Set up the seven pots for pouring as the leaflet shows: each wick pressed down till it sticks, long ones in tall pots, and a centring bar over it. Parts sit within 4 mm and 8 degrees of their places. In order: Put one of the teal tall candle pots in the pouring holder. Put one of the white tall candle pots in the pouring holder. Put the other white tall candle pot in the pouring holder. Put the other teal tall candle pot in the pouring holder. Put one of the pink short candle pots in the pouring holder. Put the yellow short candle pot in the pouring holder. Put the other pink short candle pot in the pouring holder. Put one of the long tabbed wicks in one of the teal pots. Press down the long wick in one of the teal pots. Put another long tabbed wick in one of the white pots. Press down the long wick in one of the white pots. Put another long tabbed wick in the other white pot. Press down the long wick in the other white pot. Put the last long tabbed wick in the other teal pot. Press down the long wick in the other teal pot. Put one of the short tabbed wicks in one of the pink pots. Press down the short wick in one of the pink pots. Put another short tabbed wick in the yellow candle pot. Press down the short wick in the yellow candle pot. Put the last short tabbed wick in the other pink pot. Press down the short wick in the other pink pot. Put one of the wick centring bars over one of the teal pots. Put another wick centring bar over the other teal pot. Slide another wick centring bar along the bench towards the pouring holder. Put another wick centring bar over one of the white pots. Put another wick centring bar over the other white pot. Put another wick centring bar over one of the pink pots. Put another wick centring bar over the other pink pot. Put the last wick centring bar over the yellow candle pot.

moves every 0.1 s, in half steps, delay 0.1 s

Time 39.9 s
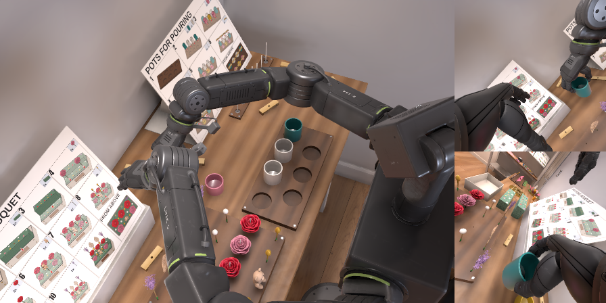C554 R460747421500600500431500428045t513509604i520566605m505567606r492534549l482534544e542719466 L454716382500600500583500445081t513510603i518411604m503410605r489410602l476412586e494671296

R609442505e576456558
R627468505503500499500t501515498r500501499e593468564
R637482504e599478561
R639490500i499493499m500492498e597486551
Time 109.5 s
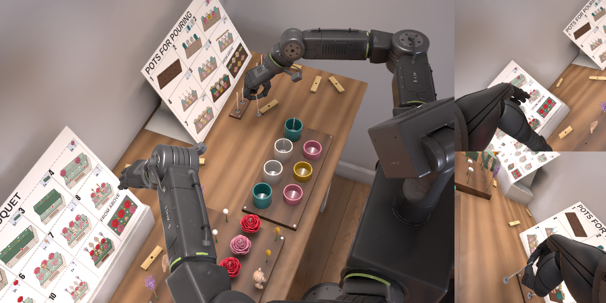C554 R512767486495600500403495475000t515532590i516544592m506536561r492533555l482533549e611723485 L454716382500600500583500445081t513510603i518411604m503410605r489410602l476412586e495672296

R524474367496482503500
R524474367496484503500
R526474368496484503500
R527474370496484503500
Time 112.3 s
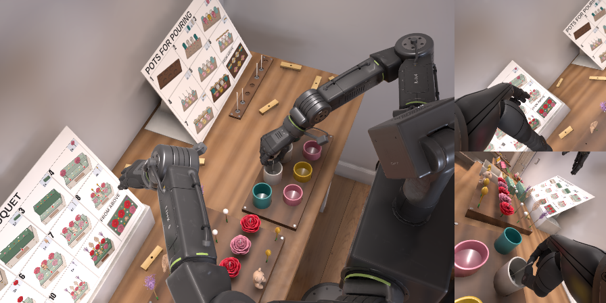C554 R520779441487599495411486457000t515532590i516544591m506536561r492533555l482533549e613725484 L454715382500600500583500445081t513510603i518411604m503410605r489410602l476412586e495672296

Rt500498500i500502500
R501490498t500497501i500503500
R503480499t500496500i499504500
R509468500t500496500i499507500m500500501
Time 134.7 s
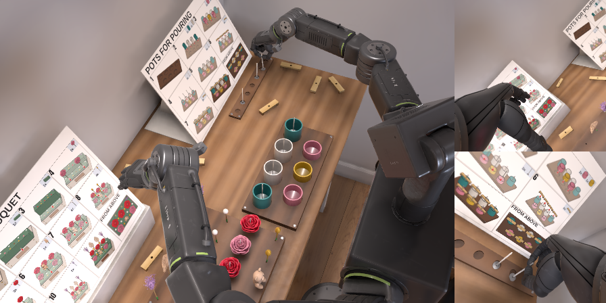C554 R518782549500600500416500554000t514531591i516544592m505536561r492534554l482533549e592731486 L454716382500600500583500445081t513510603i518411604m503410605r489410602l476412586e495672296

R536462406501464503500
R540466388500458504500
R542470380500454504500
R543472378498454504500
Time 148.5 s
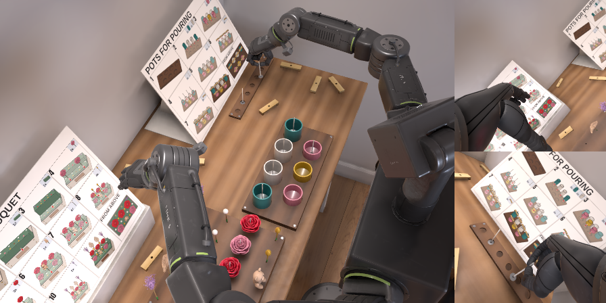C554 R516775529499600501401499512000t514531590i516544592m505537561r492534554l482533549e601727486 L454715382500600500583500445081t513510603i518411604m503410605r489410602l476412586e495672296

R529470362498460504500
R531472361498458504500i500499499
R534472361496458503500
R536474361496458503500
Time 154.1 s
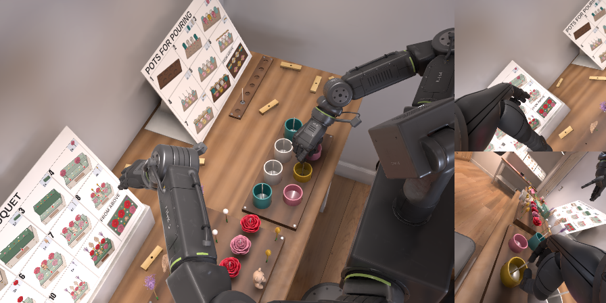C554 R545780444490599490431486429006t514526590i515552592m505537562r492534555l482533550e632716477 L454716382500600500583500445081t513510603i518411604m503410605r489410602l476412586e495672296

R498512495
R498516495
R496520496
R497524496i499503503
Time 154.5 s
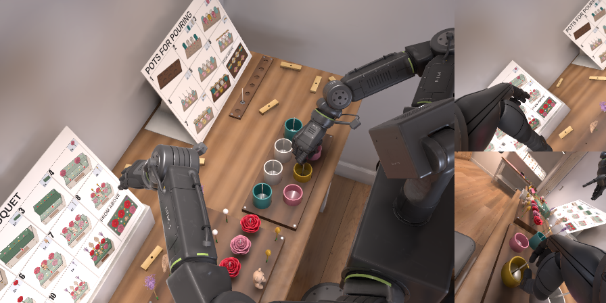C554 R544781444490599490431486429005t514526590i516550589m505537562r492534555l482533550e631716478 L454715382500600500583500445081t513510603i518411604m503410605r489410602l476412586e494672296

R497526496
Ri498506506
Ri498507509
Ri497508510
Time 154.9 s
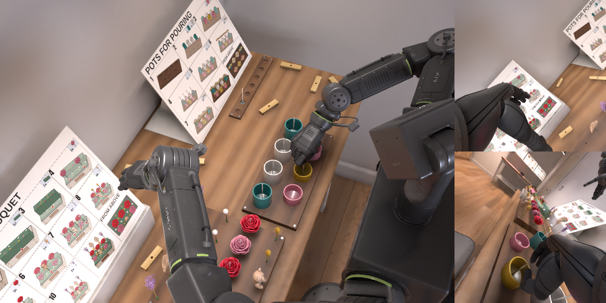C554 R543782443490599490431486429004t514526590i516548585m505537562r492534555l482533550e630717478 L454716382500600500583500445081t513510603i518411604m503410605r489410602l476412586e494672296

Ri497510511
Ri497511512
Ri496512513
R505514503
R507504504i496513512
R508488506
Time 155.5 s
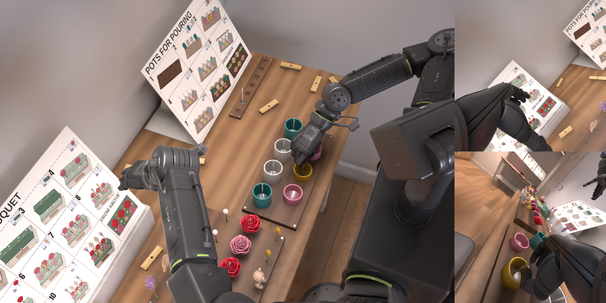C554 R544781443490599490431486429004t514526590i516549589m505537562r492534555l482533550e631716478 L454715382500600500583500445081t513510603i518411604m503410605r489410602l476412586e494672296

R507470504
R505466503i498511506
R503472499
R504484497i501496497
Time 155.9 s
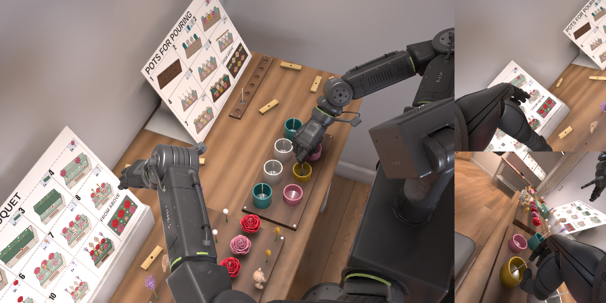C554 R544777444490599490431486429010t514526590i513561598m505537562r492534555l482533550e633715476 L454716383500600500583500445081t513510603i518411604m503410605r489410602l476412586e494672296

Ri502492495
Ri502492495
hold
R501498498t500498500i500497498
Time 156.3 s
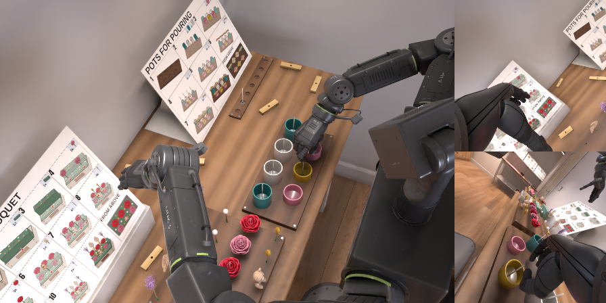C554 R545776444490599491431487429007t514526590i515554593m505537562r492534555l482533550e633715476 L454715382500600500583500445081t513510603i518411604m503410605r489410602l476412586e495672296

R500484500t500501499i500495498r500500499l500500499
R496470507500502500500t500498500i500499499r499500500l501500500
R479460532501510498500t500501500i500501500
R461462561501518498500r500500501l500500501
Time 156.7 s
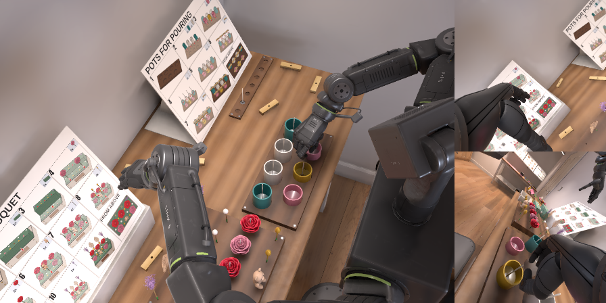C554 R544773445490599491430487430006t514525590i515551591m505537562r492534555l482533550e634714476 L454715382500600500583500445081t513510603i518411604m503410605r489410602l476412586e495672296

R444478588504526497500
R435496604504530496500
R430510613504534496500
R428518616504534496500
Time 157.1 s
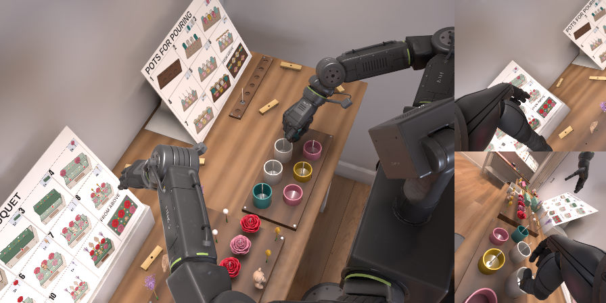C554 R533770462492599494419490442006t514526590i515553592m505537562r492534556l482533550e627717480 L454715382500600500583500445081t513510603i518411604m503410605r489410602l476412586e495672296

R426518617504534496500
R426520617505534494500
R426518617505536494500
R427518618505536494500
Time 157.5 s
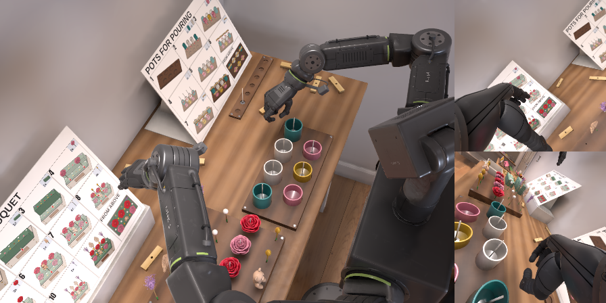C554 R523773480494600496410493456006t514526590i515553592m505537562r492534556l482533550e616722484 L454715382500600500583500445081t513510603i518411604m503410605r489410602l476412586e495672296

R427518618504536496500e415526518
R427518618504534496500
R427518614505534494500
R434518605505532494500
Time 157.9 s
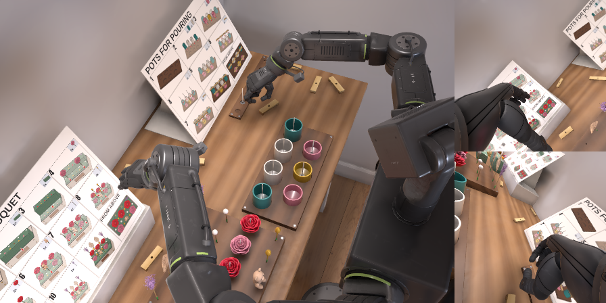C554 R510776500497600498403497475006t514526590i515553592m505537562r492534556l482533550e602727486 L454715382500600500583500445081t513510603i518411604m503410605r489410602l476412586e495672296

R448518581504526496500
R466518555504518497500
R484514528
hold
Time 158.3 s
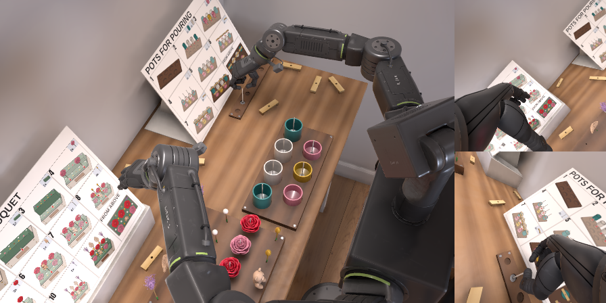C554 R502780513500600499401500488006t514526590i515553592m505537562r492534556l482533550e591729486 L454716382500600500583500445081t513510603i518411604m503410605r489410602l476412586e495672296

R499502502
hold
hold
hold
R501506498
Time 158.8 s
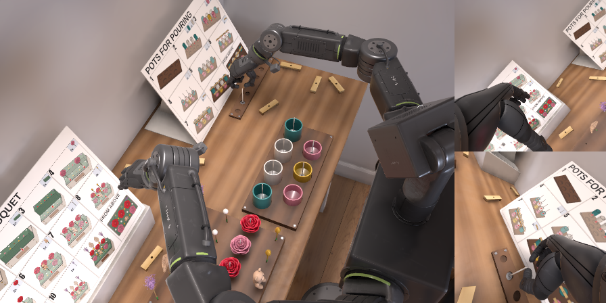C554 R501780514500600500401500489006t514526590i515553592m505537562r492534556l482533550e590730486 L454715382500600500583500445081t513510603i518411604m503410605r489410602l476412586e495672296

R503514499
R503524499
R502526496
R502520496
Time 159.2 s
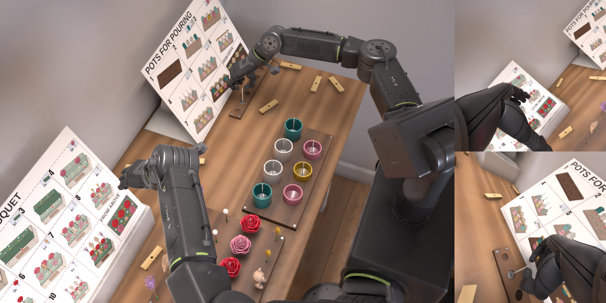C554 R501784514500600500401500489006t514526590i515553592m505537562r492534556l482533550e590731486 L454715382500600500583500445081t513510603i518411604m503410605r489410602l476412586e495672296

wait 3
R501498498
hold
Rt500505500i500495500
R501500498
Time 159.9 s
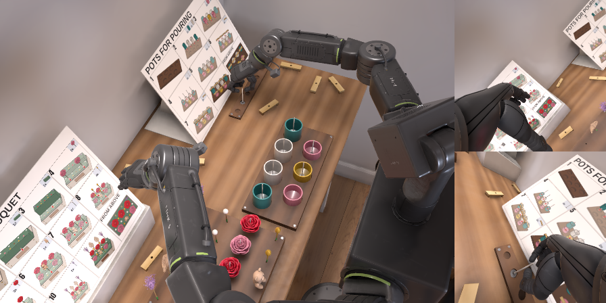C554 R501785514500600500401500489006t514526590i515553592m505537562r492534556l482533550e590731486 L454715382500600500583500445081t513510603i518411604m503410605r489410602l476412586e495672296

hold
Ri500495500
Rt500502500i500495500
R500498496t500502500i500495500
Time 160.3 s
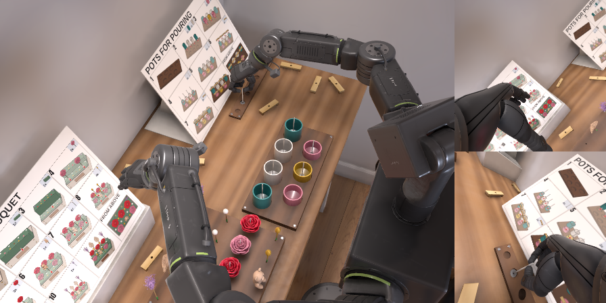C554 R501786514500600500401500489000t514531590i515547592m505537562r492534556l482533550e590732486 L454715382500600500583500445081t513510603i518411604m503410605r489410602l476412586e495672296

Rt500503500i500496499
Rt500499500i500499499
Rr500500499l500500499
Rm500500499
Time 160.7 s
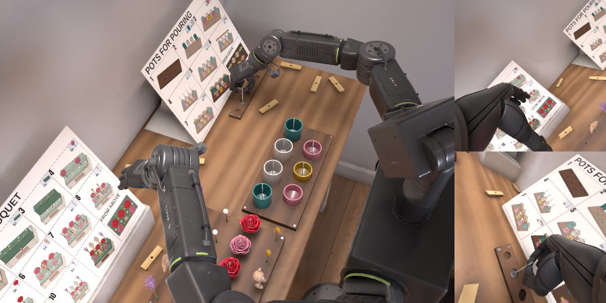C554 R501786514500600500401500489000t514532591i516544592m505537562r492534556l482533550e590732486 L454715382500600500583500445081t513510603i518411604m503410605r489410602l476412586e495672296

Rt500501500i500499500
Rr500500499
R501490498
R501478498
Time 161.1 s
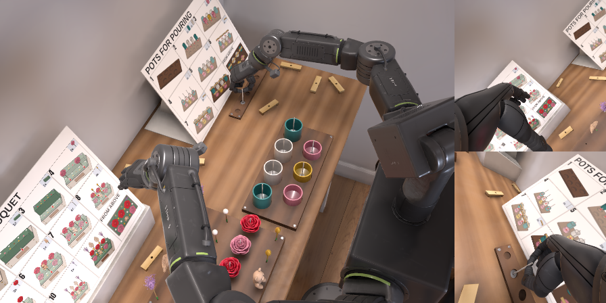C554 R501786514500600500401500489000t514532591i516544592m505537561r492534555l482533549e590732486 L454715382500600500583500445081t513510603i518411604m503410605r489410602l476412586e495672296

R505454489502496501500i500499499
R513430470502492501500l501500499
R522424444501482503500
R532436413499472502500
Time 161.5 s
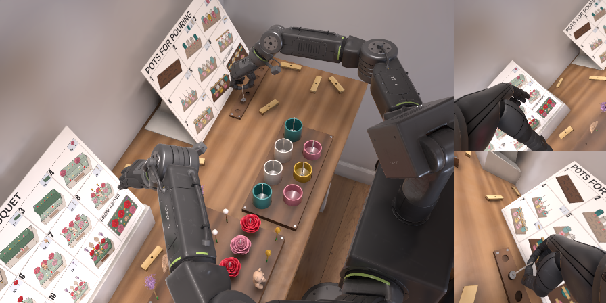C554 R502778512499600501401499487000t514532591i516544592m505537561r492534554l482533549e594728486 L454716383500600500583500445081t513510603i518411604m503410605r489410602l476412586e495672296

R539454390498464504500
R544470377496460503500
R546478373496458503500i500499500
R545480370496458503500
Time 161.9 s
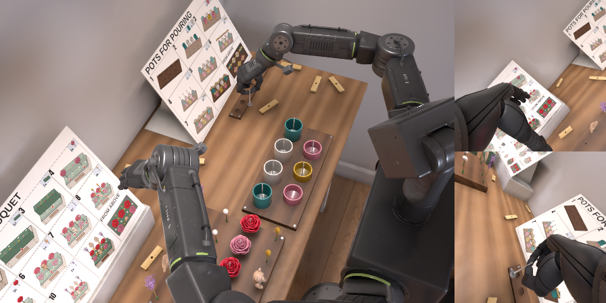C554 R508771494497600500405498468000t514532591i516544591m505537561r492534554l483533549e604726486 L454715382500600500583500445081t513510603i518411604m503410605r489410602l476412586e495672296

R545480370496458503500
R546480369496458503500
R548480369496458503500
R548480369495456502500
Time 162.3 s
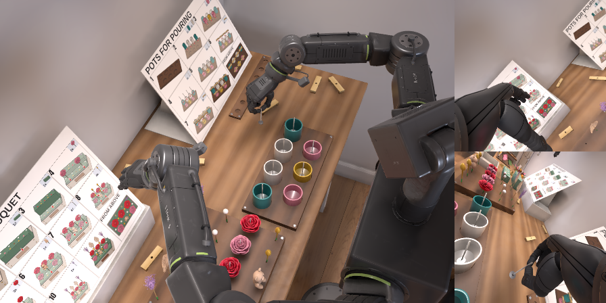C554 R516767473496600498416496446000t514532591i516544592m505536561r492534554l483533549e610724485 L454715382500600500583500445081t513510603i518411604m503410605r489410602l476412586e495672296

R547480371495456502500
R545482370495456502500
R545482370495458502500
R545480370495458502500
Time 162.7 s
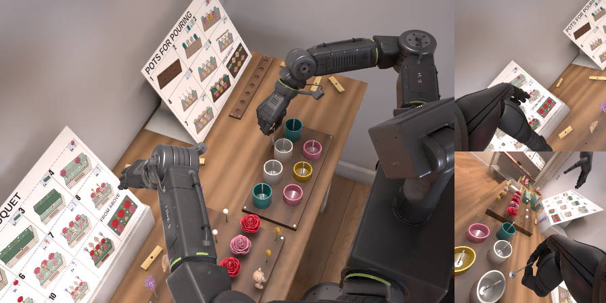C554 R523764452495600496431494428000t514532591i516544592m505536561r492534554l483533549e612723485 L454715382500600500583500445081t513510603i518411604m503410605r489410602l476412586e495672296

R546486373495458502500e482500504
R544500377495458502500e472504506
R539524392495464502500
R530552417496472500500
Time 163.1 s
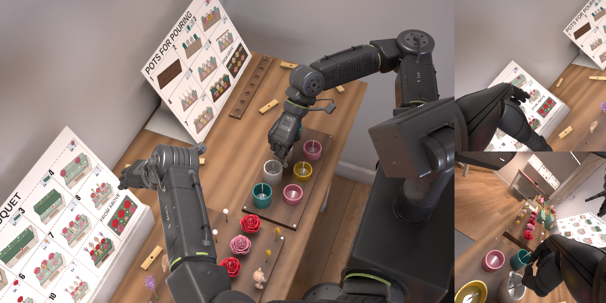C554 R530763432495600492450491414000t514532591i516544592m505536561r492534554l483533549e609723485 L454715382500600500583500445081t513510603i518411604m503410605r489410602l476412586e494672296

R521564445496482500500
R513562470
R507544486
R503524495
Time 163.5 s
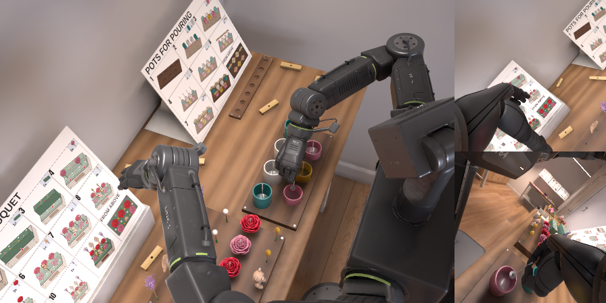C554 R533773423496599490459489409000t514532591i516544592m505536561r492534554l483533549e606727486 L454716382500600500583500445081t513510603i518411604m503410605r489410602l476412586e495672296

hold
hold
hold
R499508497504500497500
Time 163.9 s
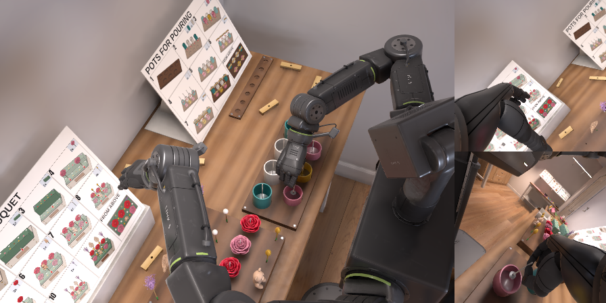C554 R534775423496599490460489409000t514532591i516544592m505536561r492534554l483533549e606727486 L454715382500600500583500445081t513510603i518411604m503410605r489410602l476412586e495672296

R498518499504500496500
R498534499505500494500
R498544499505500494500
R500540500504500496500
